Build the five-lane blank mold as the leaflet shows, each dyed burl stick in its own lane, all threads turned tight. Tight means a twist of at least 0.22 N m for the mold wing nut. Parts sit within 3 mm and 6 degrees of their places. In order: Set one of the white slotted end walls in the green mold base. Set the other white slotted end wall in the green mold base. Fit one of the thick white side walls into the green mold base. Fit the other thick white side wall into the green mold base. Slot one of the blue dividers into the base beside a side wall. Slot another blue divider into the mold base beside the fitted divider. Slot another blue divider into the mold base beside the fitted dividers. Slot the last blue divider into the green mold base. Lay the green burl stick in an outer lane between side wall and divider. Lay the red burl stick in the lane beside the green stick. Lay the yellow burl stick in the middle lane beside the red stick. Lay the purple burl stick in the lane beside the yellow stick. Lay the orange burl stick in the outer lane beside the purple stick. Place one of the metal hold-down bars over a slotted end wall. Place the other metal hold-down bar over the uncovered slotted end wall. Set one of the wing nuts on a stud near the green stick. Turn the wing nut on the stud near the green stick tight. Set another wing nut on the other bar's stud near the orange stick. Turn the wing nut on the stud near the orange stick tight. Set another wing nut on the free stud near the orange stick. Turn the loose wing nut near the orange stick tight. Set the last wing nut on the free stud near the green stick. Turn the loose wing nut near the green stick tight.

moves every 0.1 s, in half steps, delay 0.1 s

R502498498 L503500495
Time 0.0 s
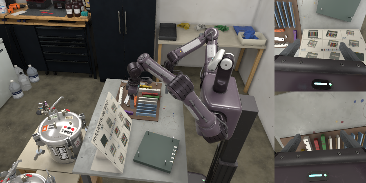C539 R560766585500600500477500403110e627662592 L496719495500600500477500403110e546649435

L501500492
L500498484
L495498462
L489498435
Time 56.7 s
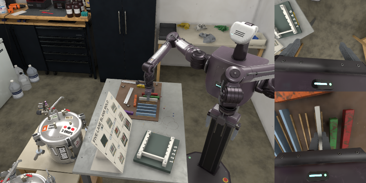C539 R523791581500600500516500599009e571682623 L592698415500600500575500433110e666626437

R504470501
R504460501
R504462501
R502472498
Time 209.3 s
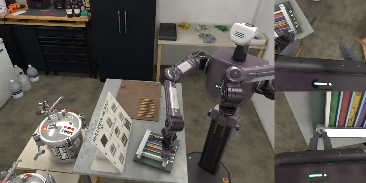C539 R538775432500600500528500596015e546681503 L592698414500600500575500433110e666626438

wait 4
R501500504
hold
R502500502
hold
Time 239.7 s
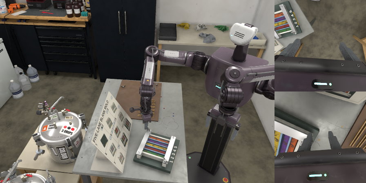C539 R513778501499600500480500598044e527680567 L592698414500600500575500433110e666627437

R544500500502480500500
R542498484502480500500e495492479
R528498468500480500500e495492462
R510498456500480500500e493492454
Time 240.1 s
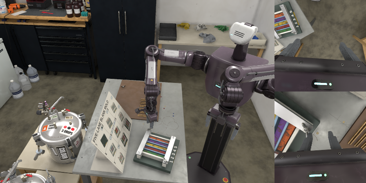C539 R521778500499600500465500594043e527680568 L592697415500600500575500433110e666626437

R488498459500480500500e495494454
R469498464498480500500
R458498476498480500500
R454498487498480500500
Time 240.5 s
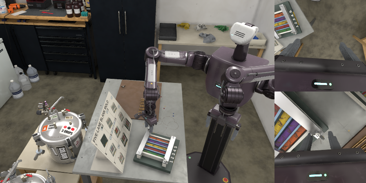C539 R517778492500600500451500587044e526678559 L592698414500600500575500433110e666626437

R458498506500480500500
R469498525500480500500
R487498538500480502500
R506498542500480502500
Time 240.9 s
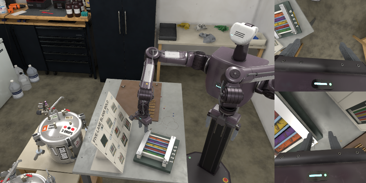C539 R509778493500600500438500578044e526678559 L592698414500600500575500433110e666626437

R524498539500480500500
R535498531500480500500
R540500512500480500500
R541498490500480500500
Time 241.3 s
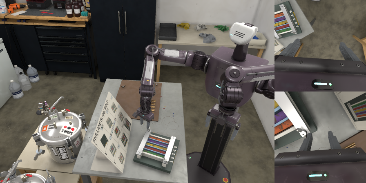C539 R513778501500600500426500568043e527678567 L592697415500600500575500433110e666626437

R532498471500478500500
R520498459500478500500e496490448
R503498451500480500500
R489498455500474500500
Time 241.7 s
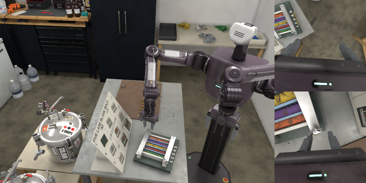C539 R518778494500600500416500555043e526677562 L592698415500600500574500433110e666626437

R499498476498440500500
R512498498498406500500
R513496508500390500500e500498500
R507496505500394500460
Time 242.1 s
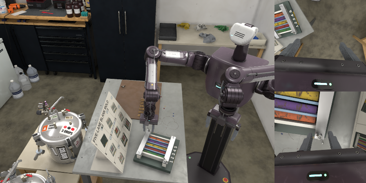C539 R518778490500600499400500504044e526675556 L592698414500600500575500433110e666626437

R505498503500436500460
R504498499500478500460
R504500499500496500460
hold
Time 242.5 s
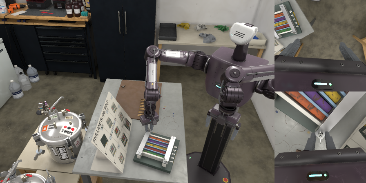C539 R518778490500600500407500464018e526675557 L592697415500600500575500433110e666626437

hold
hold
hold
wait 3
R502498500500550500500
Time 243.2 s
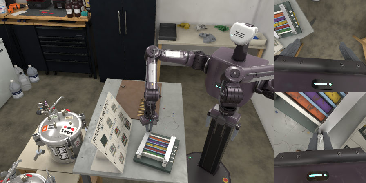C539 R518778490500600499407500464015e526675557 L592698414500600500575500433110e666626437

R502498500500600500500
R502498500500616500500
R502498502500616500500e499514494
R504498501500616500500
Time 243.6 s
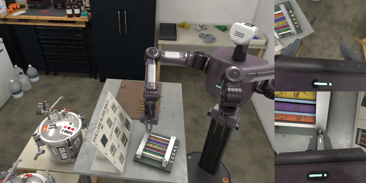C539 R518778490500600500406500534015e526678558 L592698415500600500575500433110e666626437

R504498499500616500500
R504498499500616500500
R504498501500616500500e499512494
R504498501500618500500
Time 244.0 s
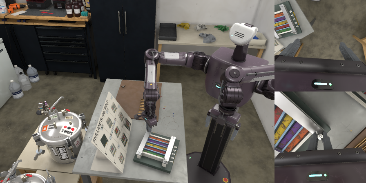C539 R518778490500600500466500594014e526681559 L592697415500600500575500433110e666627437

R504498501500614500500
R504498499500480500500
L504498501
hold
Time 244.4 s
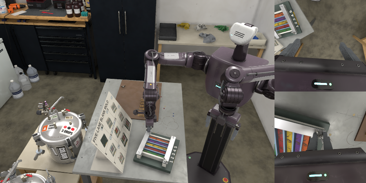C539 R518778490500600500494500600015e526683559 L592698414500600500575500433110e666626437

hold
hold
R504498499500498500512
hold
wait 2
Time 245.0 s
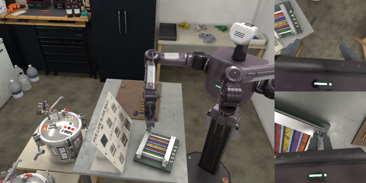C539 R518778490500600500490500599014e526683559 L592697415500600500575500433110e666626437

hold
R502498502
hold
R502492502
R504484501
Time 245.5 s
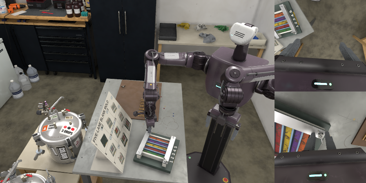C539 R518778490500600500489500599026e526683559 L592697414500600500575500433110e666626437

R504476501
R504470501e500484500
R504474499e501482494
R502484502500500500506e501486494
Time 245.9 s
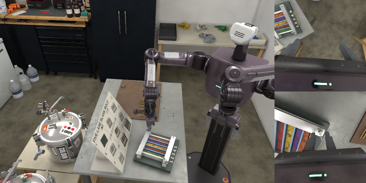C539 R518774490500600500489500599026e526681560 L592697415500600500575500433110e666626437

R500492512e501494506
R494496529
R484498555500498500500
R475498578500496500500
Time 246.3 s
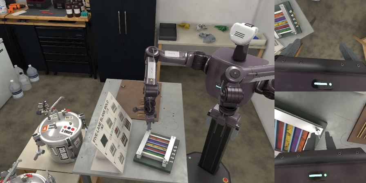C539 R517772493500600500489500599031e526679563 L592698414500600500575500433110e666626437

R467502606500494500500
R460506625500494502500
R459516635500496502500
R457526638500496500500
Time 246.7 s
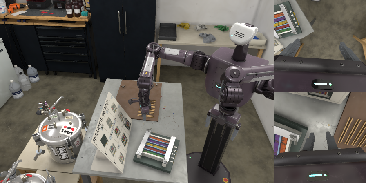C539 R510772516500600500485500599032e531682583 L592697415500600500575500433110e666626437

R455532638500494500500
R453530636
R455522638502496500500
R455512638502494500500
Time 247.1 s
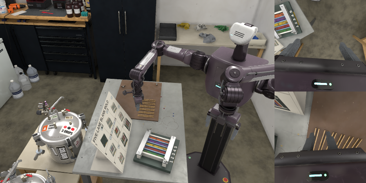C539 R499779547500600499482501598032e543687602 L592697415500600500575500433110e666627437

R456506640500494502500e535514533
R455500638500494502500e526508525
R455498638500494502500
R455498638502494502500
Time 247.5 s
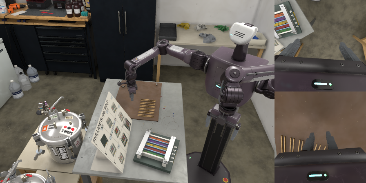C539 R489781578500600499478501598032e551690611 L592697415500600500575500433110e666626437

R455498636502494500500
R456498630500494500500
R462498617
R468498600502496502500
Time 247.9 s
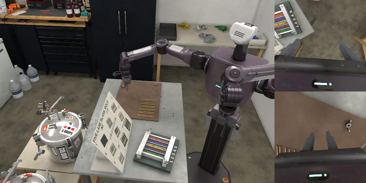C539 R478782609501600499474501597032e548688609 L592697415500600500575500433110e666627437

R476496572502496502500
R486494544500496502500
R495496521
R501498508
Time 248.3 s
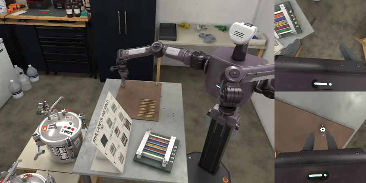C539 R472781626500600499471501596032e540689599 L592697415500600500575500433110e666627437

hold
hold
hold
hold
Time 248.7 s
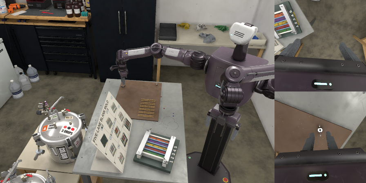C539 R472782627500600499471501596032e539690597 L592697415500600500575500433110e666626437

hold
hold
R508494497
hold
hold
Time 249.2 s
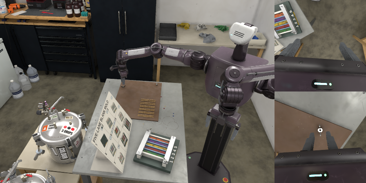C539 R472781627500600499471501596032e539689597 L592697414500600500575500433110e666626437

hold
hold
R506500497502500500500
R506506499
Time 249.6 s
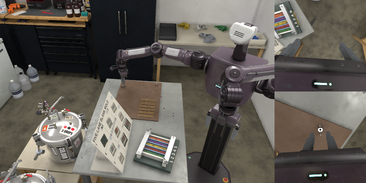C539 R472781627500600500471500596032e539689598 L592697415500600500575500433110e666626437

R504518499
R504530499
R504536499
R506536499
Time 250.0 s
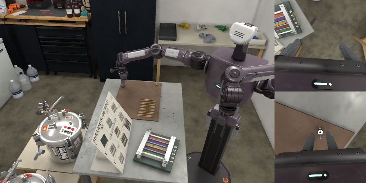C539 R472787627500600500471500596032e538691596 L592697414500600500575500433110e666626437

R506524499
R506510499
R506502499
hold
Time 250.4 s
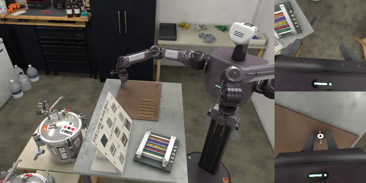C539 R472792627500600500471500596032e538692596 L592697415500600500575500433110e666626437

hold
R504496499500500500468
hold
hold
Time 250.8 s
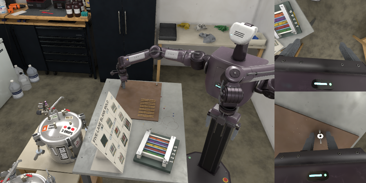C539 R472792627500600500471500596032e538693595 L592697415500600500575500433110e666626437

hold
hold
hold
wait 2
R506490499
